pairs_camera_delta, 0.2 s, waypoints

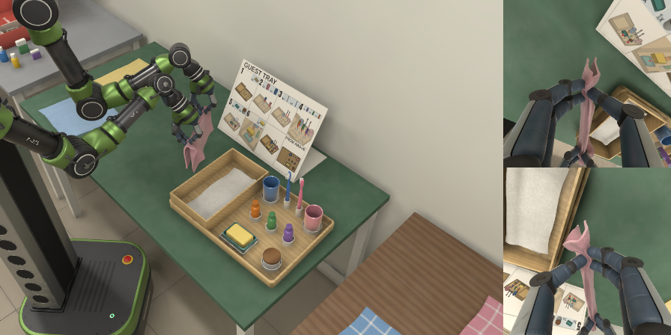R -218 -94 1669, 0 69 73, -97 -18 17, 1, tips 0 -8 143, 12 9 144, -12 10 145. L -176 -212 1782, -1 70 72, 97 19 -17, 1, tips 0 8 143, 12 -11 145, -12 -9 145. Base. Camera 1312, 0 -69 -72

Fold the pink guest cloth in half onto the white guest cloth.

R: position x=-20 y=+20 z=-8 rotation rx=-0.1 ry=+5.9 rz=+6.2 grip=-1 thumb thumb_x=+0 thumb_y=+10 thumb_z=-5 index index_x=+0 index_y=-7 index_z=-3 middle middle_x=+0 middle_y=-10 middle_z=-4 | L: position x=+4 y=+25 z=-15 rotation rx=-0.1 ry=+6.2 rz=+5.8 grip=-1 thumb thumb_x=+0 thumb_y=-10 thumb_z=-5 index index_x=+0 index_y=+9 index_z=-4 middle middle_x=+0 middle_y=+7 middle_z=-3 | base forward=+0 left=+0 turn_left=+0.0
